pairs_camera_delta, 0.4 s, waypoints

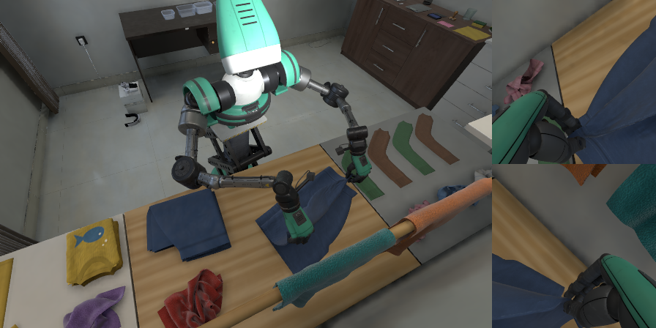R 176 234 779, -1 60 80, 56 67 -49, 0, tips 14 38 125, 20 53 126, 4 51 125, -12 47 122, -28 49 109. L 459 64 1022, -10 51 85, -55 -74 39, 1, tips 16 -37 125, 22 -54 127, 6 -53 125, -12 -47 122, -27 -49 110. Base. Camera 1738, 1 -61 -80

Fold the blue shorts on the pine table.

R: position x=+14 y=+45 z=+15 rotation rx=+0.4 ry=-0.4 rz=+0.3 thumb thumb_x=+6 thumb_y=+36 thumb_z=-18 index index_x=-1 index_y=-22 index_z=-10 middle middle_x=+1 middle_y=-9 middle_z=-5 ring ring_x=+0 ring_y=+1 ring_z=+0 little little_x=+1 little_y=+0 little_z=+0 | L: position x=+3 y=+17 z=+7 rotation rx=+1.2 ry=-0.3 rz=+0.1 grip=-1 thumb thumb_x=+4 thumb_y=-38 thumb_z=-20 index index_x=-3 index_y=+24 index_z=-11 middle middle_x=-1 middle_y=+11 middle_z=-6 ring ring_x=+0 ring_y=+0 ring_z=+0 little little_x=+0 little_y=-1 little_z=+0 | base forward=+0 left=+0 turn_left=+0.0
